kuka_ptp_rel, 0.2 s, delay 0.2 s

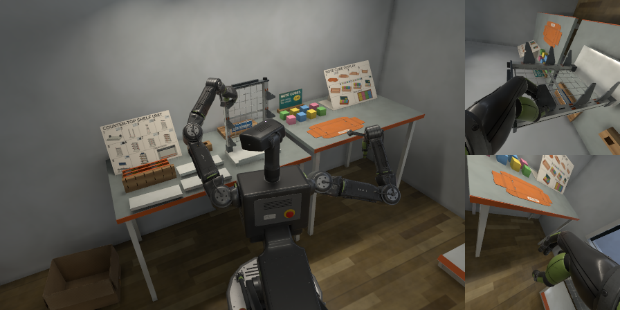R joints 143 113 -97 114 68 -99 21, 290 -581 867, 7 -5 -100, 86 -50 8, 42, tips 15 18 124, 24 75 125, 6 75 125, -10 40 66, -21 39 59. L joints 130 19 -96 51 118 -68 -55, 616 85 1109, 61 13 -78, -20 98 1, 0, tips 15 -40 124, 24 -54 125, 6 -54 125, -10 -43 56, -22 -42 51. Torso joints 168. Base. Camera -1008 273 1798, 84 -10 -53, -16 -98 -7

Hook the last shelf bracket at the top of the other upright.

L: PTP_REL {A1 0.05, A2 0.66, A3 -0.06, A4 1.17, A5 -0.42, A6 0.68, A7 0.30}
